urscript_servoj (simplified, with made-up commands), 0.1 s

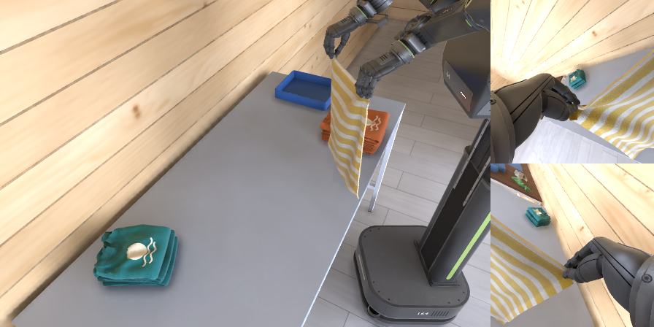R joints 134 53 -119 133 68 -59 75, 469 -134 453, 17 5 -98, 96 23 18, 0, tips 14 31 106, 19 43 106, 3 41 106, -11 38 102, -23 40 92. L joints 148 26 -123 137 80 -72 120, 416 88 453, 17 4 -98, -96 -23 -18, 0, tips 10 -39 102, 18 -46 106, 3 -49 106, -11 -40 103, -23 -40 92. Torso joints 859. Base. Camera 684 932 981, 6 -73 -68, -100 -3 -5
right: servoj([2.3372, 0.9215, -2.0706, 2.3181, 1.1856, -1.0345, 1.3146])
right: rq_move(255)
right: set_thumb([0.014, 0.031, 0.106])
right: set_index([0.019, 0.043, 0.106])
right: set_middle([0.003, 0.041, 0.106])
right: set_ring([-0.011, 0.038, 0.102])
right: set_little([-0.023, 0.040, 0.092])
left: servoj([2.5880, 0.4461, -2.1539, 2.3930, 1.3922, -1.2638, 2.0882])
left: rq_move(255)
left: set_thumb([0.010, -0.039, 0.102])
left: set_index([0.018, -0.046, 0.106])
left: set_middle([0.003, -0.049, 0.106])
left: set_ring([-0.011, -0.040, 0.103])
left: set_little([-0.023, -0.040, 0.092])
set_torso([0.859])
set_base([0.000, 0.000, 0.0000])

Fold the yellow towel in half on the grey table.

right: servoj([2.3396, 0.9225, -2.0696, 2.3161, 1.1923, -1.0346, 1.3089])
right: set_thumb([0.017, 0.067, 0.086])
right: set_index([0.015, 0.022, 0.095])
right: set_middle([0.004, 0.031, 0.100])
left: servoj([2.5910, 0.4440, -2.1541, 2.3914, 1.3988, -1.2618, 2.0845])
left: set_thumb([0.016, -0.061, 0.089])
left: set_index([0.017, -0.028, 0.097])
left: set_middle([0.004, -0.037, 0.101])
left: set_ring([-0.011, -0.039, 0.103])
set_base([0.000, 0.000, 0.0005])
